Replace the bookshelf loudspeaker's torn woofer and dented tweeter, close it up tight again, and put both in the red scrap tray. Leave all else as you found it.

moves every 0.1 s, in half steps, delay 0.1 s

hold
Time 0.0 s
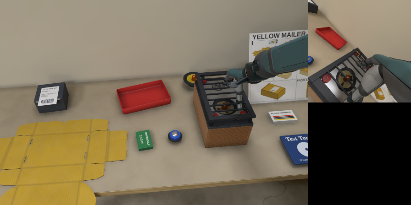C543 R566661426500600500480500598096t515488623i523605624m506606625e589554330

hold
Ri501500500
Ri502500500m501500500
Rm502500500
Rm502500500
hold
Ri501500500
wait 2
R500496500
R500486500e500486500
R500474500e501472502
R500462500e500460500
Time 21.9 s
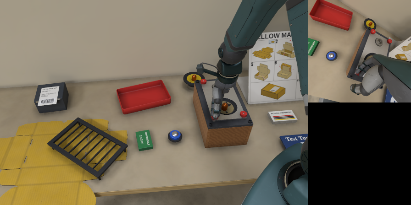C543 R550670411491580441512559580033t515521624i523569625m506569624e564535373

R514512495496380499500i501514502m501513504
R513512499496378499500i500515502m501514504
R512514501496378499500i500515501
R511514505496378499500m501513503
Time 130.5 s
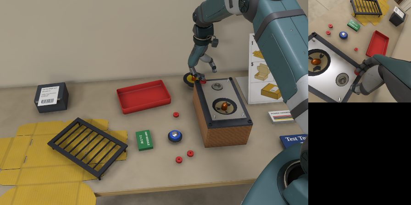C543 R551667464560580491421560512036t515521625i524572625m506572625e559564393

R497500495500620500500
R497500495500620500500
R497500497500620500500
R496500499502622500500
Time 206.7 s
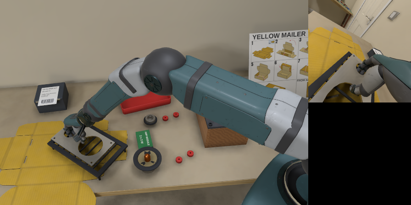C543 R424699413494600502419494558039t515520624i523573625m507574624e506587363

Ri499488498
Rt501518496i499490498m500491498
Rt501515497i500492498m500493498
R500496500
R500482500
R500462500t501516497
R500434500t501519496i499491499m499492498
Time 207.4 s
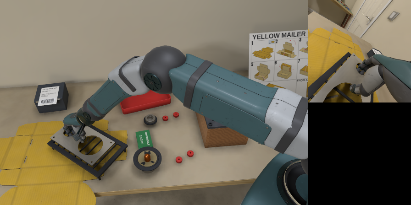C543 R424697413494600502419494558039t515520624i524573625m507573625e506586363

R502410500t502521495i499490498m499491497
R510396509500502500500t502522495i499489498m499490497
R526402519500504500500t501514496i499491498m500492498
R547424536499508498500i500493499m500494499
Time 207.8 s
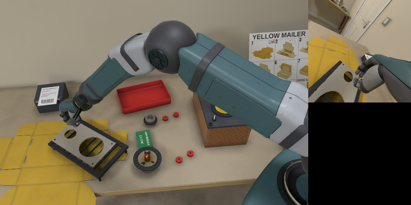C543 R426678415493600502419493559009t517540620i523563623m506564622e509572362

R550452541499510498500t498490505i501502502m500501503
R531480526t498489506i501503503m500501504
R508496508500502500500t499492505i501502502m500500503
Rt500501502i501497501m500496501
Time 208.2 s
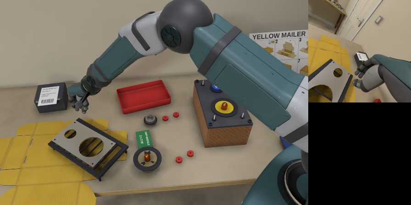C543 R433669421494600502422494563014t515534624i523562625m506563625e514561363

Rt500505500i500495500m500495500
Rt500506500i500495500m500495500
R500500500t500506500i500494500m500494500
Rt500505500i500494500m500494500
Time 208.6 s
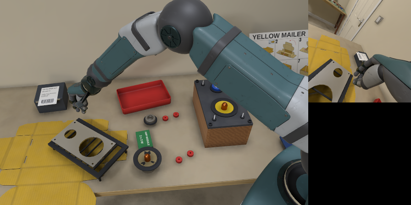C543 R433669421494600502422494563004t515539625i524557626m506557626e514561363

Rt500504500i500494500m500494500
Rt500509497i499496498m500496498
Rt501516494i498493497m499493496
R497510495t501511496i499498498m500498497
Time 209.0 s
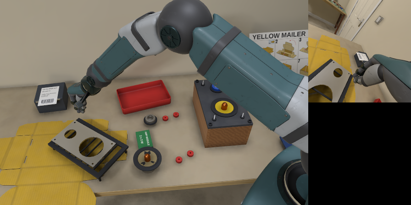C543 R433669421494600502422494563000t515544624i524552625m506552625e514562363

R491526487500498500500t500492500i500510500m500511500
R482546481500494500500t500474501i500523501m500519501
R475564475500492500500t500469501i501521501m500522501
R474576471500492500500t500477500i500518500m500518500
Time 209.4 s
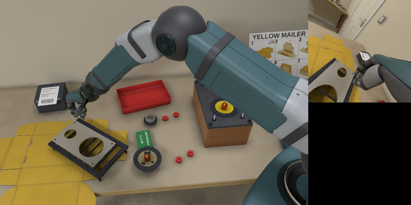C543 R431676418495600502421495561020t515531625i524567626m506565625e512565363

R474578471500492500500m500511500
R479566476500494500500
R487546484
R494524492
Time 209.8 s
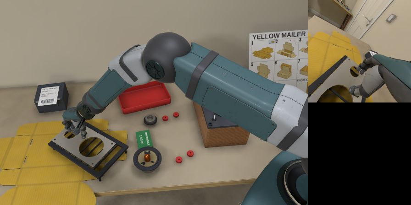C543 R426691412495600502418495557050t515515624i524579626m506579625e507578363

R499510496
hold
hold
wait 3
R500500500
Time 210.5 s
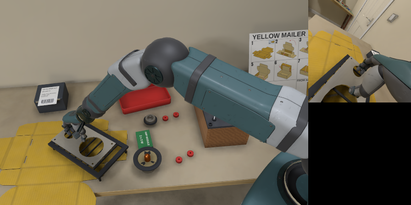C543 R425694412495600502418495557050t515514624i524579626m506579625e506581363

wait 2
R500514500502498500500
R500526500
R500528502
R500520502
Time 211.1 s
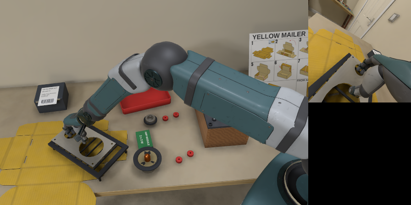C543 R425697412495600502418494556050t515514624i524579626m506579625e506583363

hold
R500502500
hold
Rt500506500i500495500m500495500
hold
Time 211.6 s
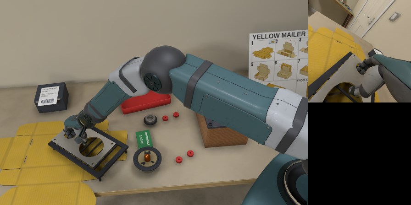C543 R425699412495600502418494556050t515514624i524579626m506579625e505586363

Rt500506500i500495500m500495500
Rt500499500i500494500m500495500
Rt500504499i500497499m500498499
Rt501513498i499494499m500495498
Rt502523495i499491498m500492497
Rt502523495i499490498m500491497
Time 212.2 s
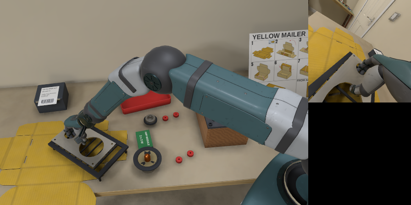C543 R425699412495600502418494556040t515519624i524574625m506574625e505586363

Ri499489498m499489497
Ri499488498
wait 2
R500482500
R500462500
R500434500
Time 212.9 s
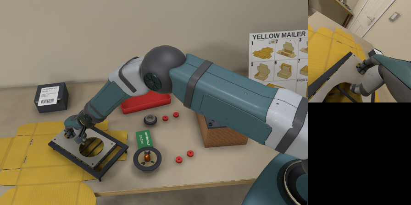C543 R425699412495600502418494556038t515520624i523573625m506573625e506585363

R504410501
R512398509500502500500
R524398520500506500500
R544416538498510500500
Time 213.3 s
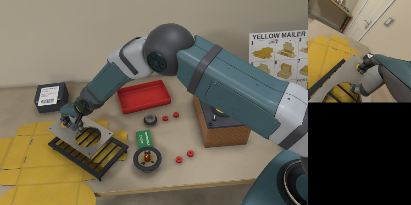C543 R426681412494600503418494557038t516520624i523573625m506573625e509571361

R565440553499512498500
R580468561499516498500
R587486563500518500500t501523494
R592496560500518500500
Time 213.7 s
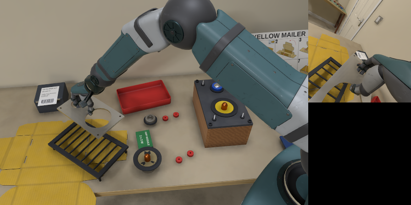C543 R439668422495600503423494564038t516520624i523573625m506573625e517558364

R595498559500518498500
R598500555500518498500
R598498553500518500500
R601498550500518498500
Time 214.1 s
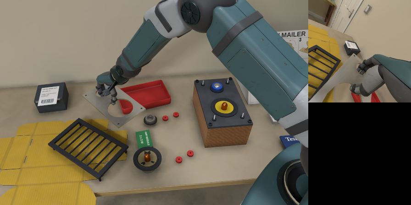C543 R459668434495600503433494574038t515520624i523573625m506573625e526554369

R604498546500518498500
R607500541500518498500
R608498537500520500500
R607498533498520500500
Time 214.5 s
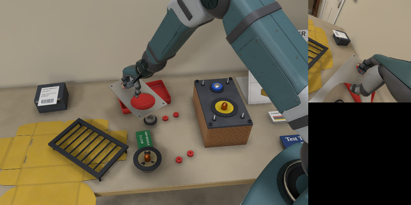C543 R480668444496600504443494582038t515520624i523573625m506573625e535550374

R608498529499520498500
R611498526500518498500
R613498520500520498500
R612498515500520500500
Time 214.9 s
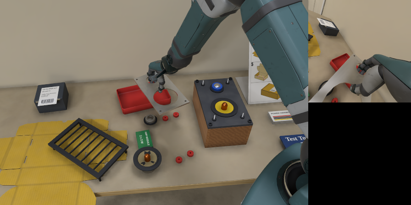C543 R503668449497600505456494589038t515520624i523573625m506573625e545546377

R613498511498520500500
R612498507498520500500
R613498501500520500500
R614498495500520498500
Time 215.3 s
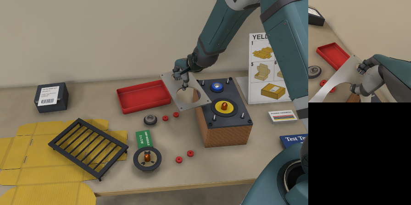C543 R526668451497600505470495595038t515520624i523573625m506573625e555542378

R613498491499520498500
R611502486498522500500
R603504484500520500500
R576514486500514500500
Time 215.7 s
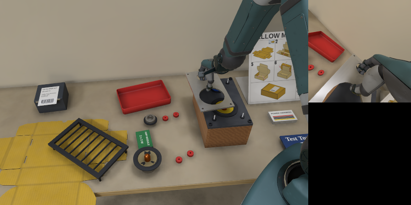C543 R550668449498600505485495599038t515520624i523573625m506573625e566539378

R548522491500508500500
R521518497498504500500
hold
hold
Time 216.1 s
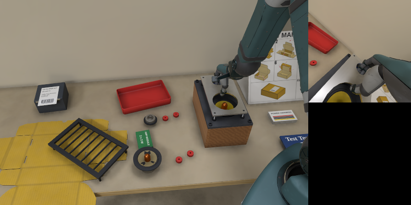C543 R561672447498600505493495600038t515520624i523573625m506573625e570541379

R502498499
hold
hold
hold
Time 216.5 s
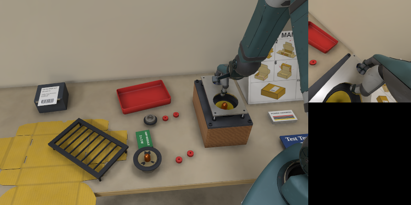C543 R561672447499600505493495600038t515520624i523573625m506573625e571541380

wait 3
R500500500498500500500
R500502500
R500504500498500500500
R499506498
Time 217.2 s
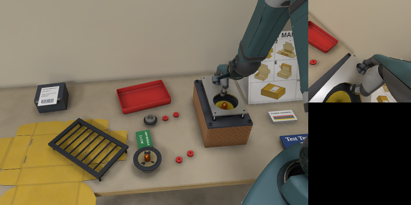C543 R561672447499600504493496600038t515520624i523573625m506573625e571541380

R499506498
R500504500
R500504500
hold
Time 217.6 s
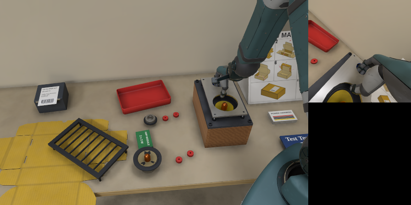C543 R561674447499600503493496600038t515520624i523573625m506573625e570542381

hold
R500498500
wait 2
Rt501512498i500495499m500495499
Rt500499500i500499500m500499500
R500500500t500498500i500502500m500502500
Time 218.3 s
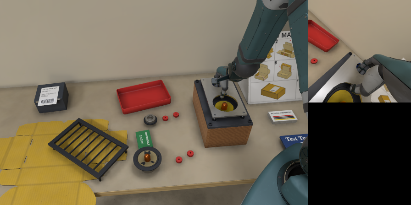C543 R561674447499600504493496600039t515520624i523573625m506573625e570542381

Rt500496500i500504500m500504500
Ri500505500m500505500
Rm500503500
hold
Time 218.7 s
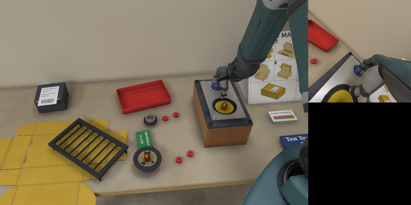C543 R561674447499600504493496600047t515516624i523578625m507578625e570542381

hold
R500492500
R500480500
R501470494498500500500
R502466482496500499500
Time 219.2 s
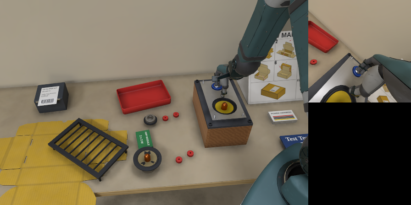C543 R561672447499600503493496600048t515515624i523578625m506578625e570541380

R502468474496498499500
R501472469496498499500
R501482478496498499500
R500492490
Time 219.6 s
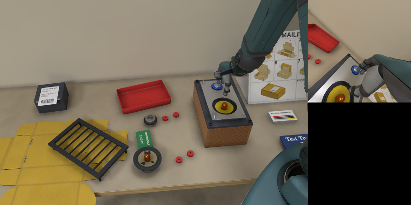C543 R561665441500600501492499600048t515515624i523578625m506578625e571535374

hold
hold
hold
hold
hold
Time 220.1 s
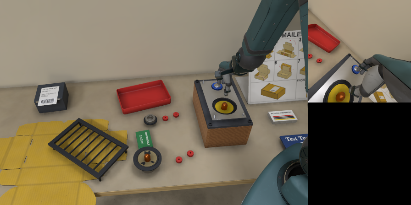C543 R561665441500600500492500600048t515515624i523578625m506578625e571534373

hold
R500486500
R499474498t500506500i500495500m500495500
R487472486500496500500
R471480474500492500500i500495500m500495500
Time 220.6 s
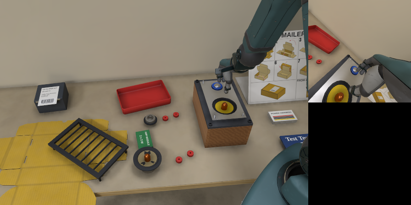C543 R561661441500600500491500600043t515518624i523576626m506576625e571532371

R451492455500488500500t501505499
R435504439500482500500t501500500i500499500m500499500
R429510429500480500500t501508499i500496499m500496499
R431514423500480500500t500499500i501500500m500500501
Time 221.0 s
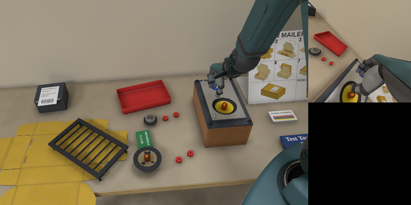C543 R550660430500600500481500598035t516522624i523573625m506572625e567528366

R434514418500480500500m500501500
R438516417498478500500
R443522416498478500500
R450534418500480502500
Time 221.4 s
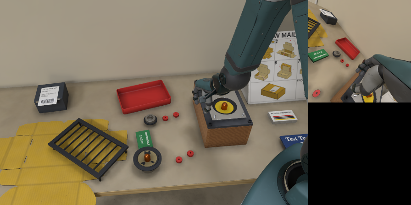C543 R537664413501600500465500594036t515522624i524572625m506572625e560527362

R462558431500484502500
R473580450498488501500
R484594471
R491600487
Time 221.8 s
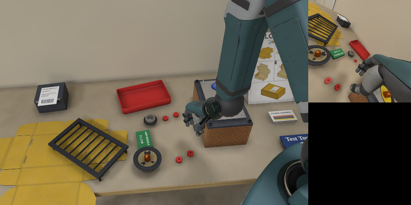C543 R530677400500600500456500590036t515522624i524572625m506573625e551534368

R495600495500498500500
R499594498
R500574500
R500550500
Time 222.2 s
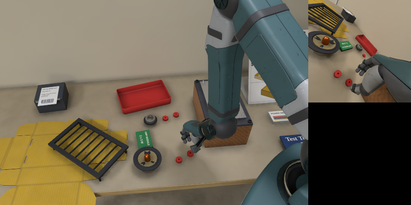C543 R530698399500600499455501589036t515522624i524572625m506573625e542555382

R500524498
hold
hold
hold
hold
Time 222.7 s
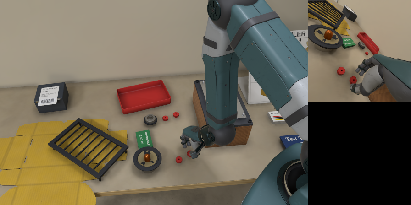C543 R530703399500600500455500589036t515522624i524572625m506573625e541562386

R500514502
R499528504
R500530502
R500522502
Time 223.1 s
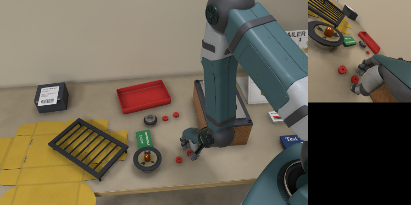C543 R529706399500600500455500589036t515522624i524572625m506573625e540565387

R500512500
hold
Rt500505500i500494500m500495500
Rt500511500i500488500m500489500
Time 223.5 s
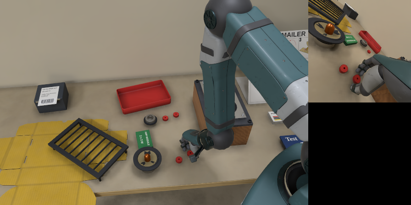C543 R529708400500600500455500589036t515522624i524572625m506572625e540568388

R502502499500500500500i500488500m500489500
Rt499500500i499498499m500499500
Rt500503499i499498499m500499499
Rt500507498i499497499m500497498
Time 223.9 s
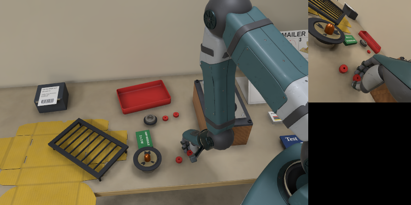C543 R529708400500600500455500589020t515530624i524564625m506565625e540569388

Rt500509498i499495499m500495498
R500502500
Ri499495499
Rt501507498
